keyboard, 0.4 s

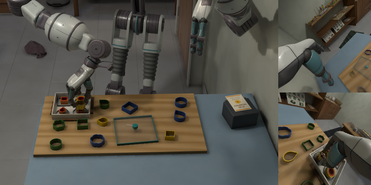R -248 1216 1626, -1 100 -1, -85 -1 -52, 20, tips 22 30 153, 22 86 154, 9 55 81. L 219 798 1439, 0 100 0, 27 0 96, 119, tips 21 13 152, 30 -130 154, 6 -130 154. Base. Camera 2077, 1 58 81, 100 -1 0

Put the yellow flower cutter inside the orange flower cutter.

R> f1 x15
